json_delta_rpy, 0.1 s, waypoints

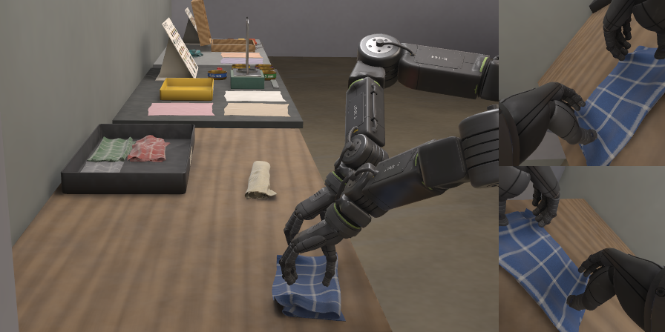R 523 -74 51, 1 0 -100, 100 5 1, 44, tips 12 11 104, 18 67 105, 3 68 105, -11 68 102, -23 69 92. L 543 66 50, 1 0 -100, -94 33 -1, 45, tips 12 -11 104, 18 -68 105, 3 -68 105, -11 -68 102, -23 -70 91. Base. Camera 705 1185 570, -5 -96 -27, -100 4 1

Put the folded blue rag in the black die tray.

{"right": {"position": {"x": 0.3, "y": -1.3, "z": -26.1}, "rotation": {"roll": 0.4, "pitch": -0.4, "yaw": -1.2}, "thumb": {"thumb_x": 0.2, "thumb_y": -0.4, "thumb_z": -0.2}, "index": {"index_x": 0.1, "index_y": 0.3, "index_z": 0.0}, "middle": {"middle_x": 0.0, "middle_y": -0.2, "middle_z": -0.5}, "ring": {"ring_x": -0.1, "ring_y": 0.7, "ring_z": 0.0}, "little": {"little_x": -0.1, "little_y": 0.0, "little_z": 0.0}}, "left": {"position": {"x": 0.3, "y": 0.8, "z": -25.3}, "rotation": {"roll": -0.2, "pitch": -0.4, "yaw": 1.2}, "thumb": {"thumb_x": 0.0, "thumb_y": 0.1, "thumb_z": 0.0}, "index": {"index_x": 0.0, "index_y": 0.5, "index_z": 0.0}, "middle": {"middle_x": 0.0, "middle_y": 0.5, "middle_z": 0.0}, "ring": {"ring_x": -0.1, "ring_y": -0.3, "ring_z": 0.0}, "little": {"little_x": 0.0, "little_y": -0.6, "little_z": 0.0}}}
